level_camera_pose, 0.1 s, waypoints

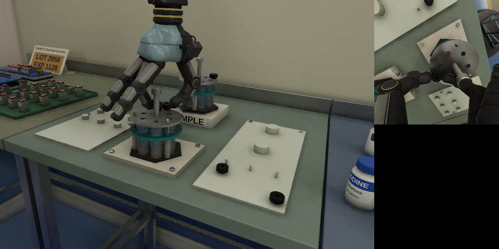R -38 202 600, 0 100 0, -83 0 -56, 20, tips 0 -23 158, 30 125 157, 0 20 161, -30 125 157. Camera 295, 2 37 93, 100 -4 0
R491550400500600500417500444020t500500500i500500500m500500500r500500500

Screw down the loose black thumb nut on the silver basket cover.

R491550400500600500401500485003t500506496i500493506m500487493r500492506
